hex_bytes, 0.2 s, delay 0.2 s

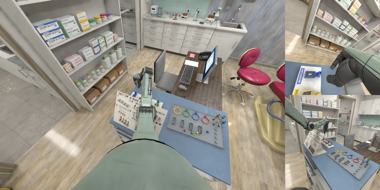R -49 710 712, 0 100 0, -57 0 82, 12, tips 19 34 149, 21 78 151, 7 52 90, -13 49 80. Base. Camera 871, 0 77 64, 100 0 0

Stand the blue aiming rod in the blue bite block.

7FA7FD802800800800E5B800800800800800800800800800800800800800800724
